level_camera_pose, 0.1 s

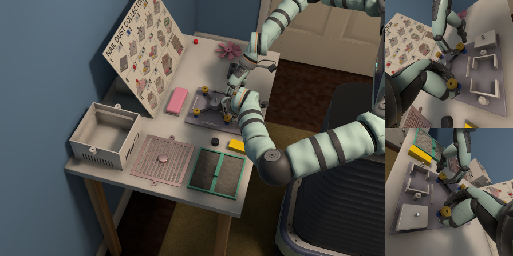R 161 1120 1041, 1 100 2, -80 2 -60, 26, tips 12 20 104, 20 59 105, 5 58 105. L 129 1120 935, 1 100 -1, 49 -1 -87, 27, tips 14 -19 104, 20 -58 105, 5 -59 105. Base. Camera 1166, 1 78 62, 100 -1 0
R540780510501600502420502440026t500500500i500500500m500500500 L532780484501600499549499413027t500500500i500500500m500500500 B500500500

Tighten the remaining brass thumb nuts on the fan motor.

R540779510500600501452501412028t501499500i500499500m500501500 L532780484500600499581499441029t499501500i501499500m501499500
